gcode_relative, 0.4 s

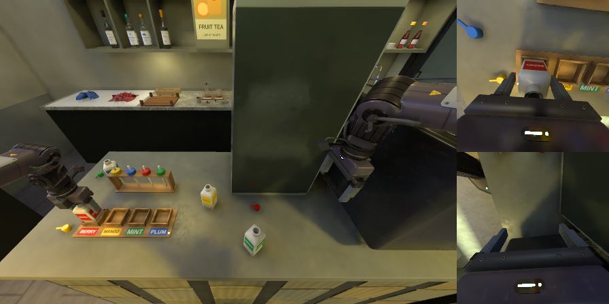R 463 -340 262, 0 0 -100, 100 -3 0, 110. L 473 571 81, 0 0 -100, 0 -100 0, 72. Base. Camera 142 1 647, 78 0 -63, 0 -100 0

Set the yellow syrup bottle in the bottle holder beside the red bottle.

T2 G91 G1 X1.8 Y-6.1 Z63.9 A-0.1 B0.0 C-1.0 S75.6
